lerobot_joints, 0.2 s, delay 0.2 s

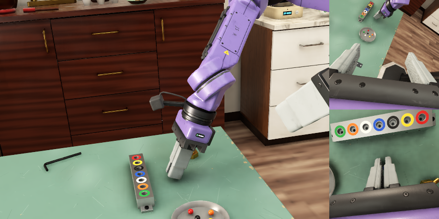R joints 110 45 47 104 59 54 49, 576 -228 18, 41 1 -91, 4 -100 0, 8. L joints 120 65 75 108 122 72 -54, 479 136 305, 7 -78 -63, -94 -26 21, 94. Torso joints 699. Camera 690 434 431, -14 -92 -37, -98 18 -7
{"right_j1.pos": 110.4, "right_j2.pos": 45.4, "right_j3.pos": 47.2, "right_j4.pos": 103.6, "right_j5.pos": 59.2, "right_j6.pos": 54.2, "right_j7.pos": 49.3, "right_grip.pos": 9, "left_j1.pos": 119.9, "left_j2.pos": 65.4, "left_j3.pos": 75.1, "left_j4.pos": 108.1, "left_j5.pos": 122.3, "left_j6.pos": 72.3, "left_j7.pos": -54.0, "left_grip.pos": 100, "t1.pos": 699.1}

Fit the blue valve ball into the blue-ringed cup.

{"right_j1.pos": 113.6, "right_j2.pos": 46.1, "right_j3.pos": 47.7, "right_j4.pos": 104.2, "right_j5.pos": 62.1, "right_j6.pos": 56.6, "right_j7.pos": 46.0, "right_grip.pos": 0, "left_j1.pos": 120.0, "left_j2.pos": 65.4, "left_j3.pos": 75.1, "left_j4.pos": 108.1, "left_j5.pos": 122.3, "left_j6.pos": 72.3, "left_j7.pos": -54.0, "left_grip.pos": 100, "t1.pos": 699.1}
